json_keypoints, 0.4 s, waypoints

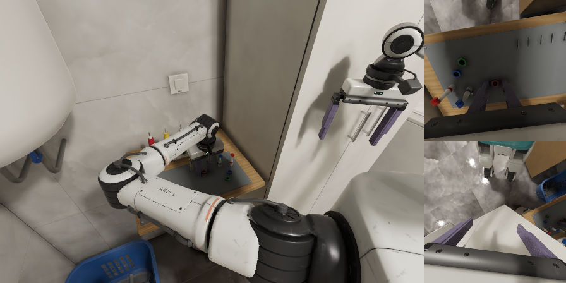R 441 7 270, 0 0 -100, 0 100 0, 128. L 451 452 14, 14 10 -98, -59 81 0, 37. Base. Camera -83 301 631, 75 16 -64, 21 -98 0
{"right": {"points": [440.5, 7.1, 389.7, 440.5, -66.9, 269.7, 440.5, 81.1, 269.7]}, "left": {"points": [434.1, 439.6, 132.7, 434.3, 474.7, 14.4, 467.7, 428.7, 14.5]}, "base": [0.0, 0.0, 0.000]}

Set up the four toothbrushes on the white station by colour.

{"right": {"points": [440.4, 7.2, 389.6, 440.5, -66.9, 269.7, 440.5, 81.1, 269.6]}, "left": {"points": [434.1, 439.4, 132.8, 441.9, 464.3, 14.6, 460.4, 438.8, 14.7]}}
